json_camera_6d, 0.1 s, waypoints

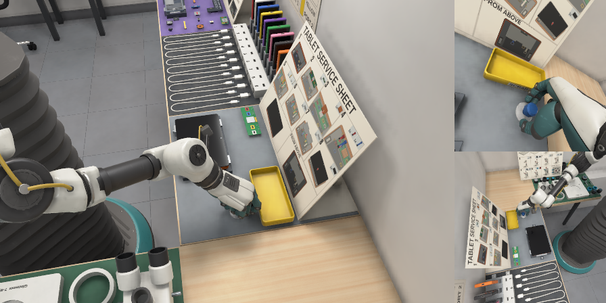R 26 136 874, 2 64 77, 99 12 -12, 34, tips 15 22 124, 24 71 125, 7 71 125, -10 40 66, -22 39 60. Base. Camera 1541, -2 -64 -77
{"arm": {"position": [0.026, 0.136, 0.874], "rotation": [0.165, -0.761, 0.628, 0.986, 0.116, -0.119], "gripper": 0.034, "thumb": [0.015, 0.022, 0.124], "index": [0.024, 0.071, 0.125], "middle": [0.007, 0.071, 0.125], "ring": [-0.010, 0.040, 0.066], "little": [-0.022, 0.039, 0.060]}, "base": [0.000, 0.000, 0.000]}

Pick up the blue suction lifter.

{"arm": {"position": [0.027, 0.136, 0.873], "rotation": [0.166, -0.761, 0.628, 0.986, 0.116, -0.120], "gripper": 0.026, "thumb": [0.015, 0.026, 0.124], "index": [0.024, 0.067, 0.125], "middle": [0.007, 0.067, 0.125], "ring": [-0.010, 0.040, 0.066], "little": [-0.022, 0.039, 0.060]}, "base": [0.000, 0.000, 0.001]}
